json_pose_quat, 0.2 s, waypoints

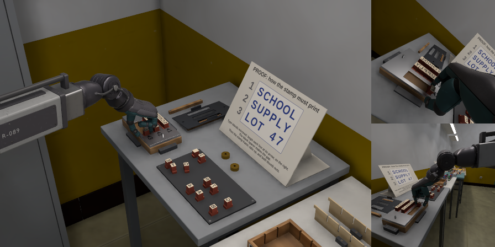R 631 240 49, 0 1 -100, 100 10 0, 11, tips 15 26 121, 15 70 123, 7 34 81, -8 30 75, -17 31 66. Base. Camera 237 -1026 963, 32 76 -56, 91 -41 -4
{"arm": {"position": [0.631, 0.240, 0.049], "rotation": [0.006, -0.671, -0.741, -0.003], "gripper": 0.011, "thumb": [0.015, 0.026, 0.121], "index": [0.015, 0.070, 0.123], "middle": [0.007, 0.034, 0.081], "ring": [-0.008, 0.030, 0.075], "little": [-0.017, 0.031, 0.066]}, "base": [0.000, 0.000, 0.000]}

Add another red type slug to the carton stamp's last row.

{"arm": {"gripper": 0.012, "middle": [0.006, 0.035, 0.086], "ring": [-0.008, 0.031, 0.078], "little": [-0.018, 0.032, 0.070]}}
